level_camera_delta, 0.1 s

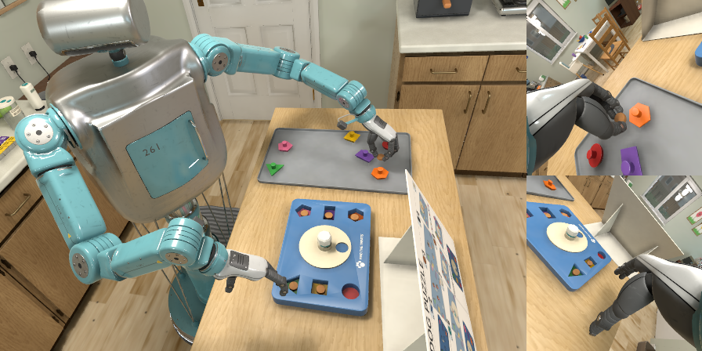R -118 721 416, 0 100 0, 100 0 -5, 96, tips 15 -12 123, 21 106 124, 4 106 125. L 269 816 908, 2 100 0, -88 2 48, 15, tips 15 -30 124, 25 -60 125, 6 -59 125. Base. Camera 883, -10 68 72, 99 14 0

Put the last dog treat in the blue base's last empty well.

R500500500t500500500 L471497450499503501486t501488497i499507498m500505498 B500500500
